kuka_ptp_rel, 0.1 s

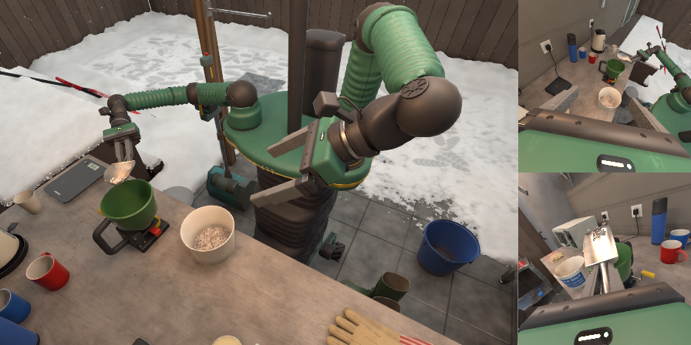R joints 105 110 105 96 135 -73 -61, 458 -402 1117, 59 74 -32, 77 -64 -8, 18. L joints 31 6 3 87 51 95 84, 462 179 1383, 24 -74 -62, -94 -33 3, 110. Torso joints 724. Base. Camera 753 382 1750, -55 -43 -71, -56 83 -6

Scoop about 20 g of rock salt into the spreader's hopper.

R: PTP_REL {A1 -0.76, A2 -4.05, A3 0.06, A4 0.87, A5 -1.19, A6 0.02, A7 3.00}
R: GRIP(0.0)
